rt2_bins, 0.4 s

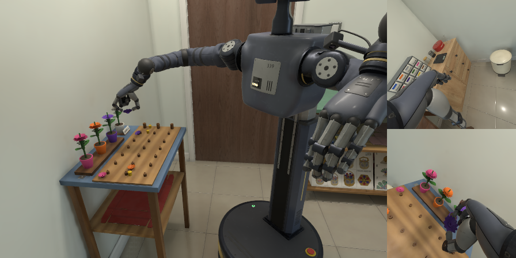R 514 -439 194, 1 0 -100, 89 -45 1, 25, tips 17 19 107, 17 74 108, 6 44 66, -10 41 58, -21 40 53. L 423 441 360, 0 0 -100, -100 0 0, 96, tips 15 12 123, 21 -106 124, 4 -106 125, -13 -107 122, -28 -104 102. Base. Camera 803 624 588, -46 -78 -43, -85 53 -5

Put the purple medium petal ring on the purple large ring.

0 160 65 136 128 128 128 229 128 128 128 128 128 128 128 128 128 128 128 128 128 128 128 128 128 128 128 128 128 0 128 128 128 128 128 128 128 128 128 128 128 128 128 128 128 128 128 128
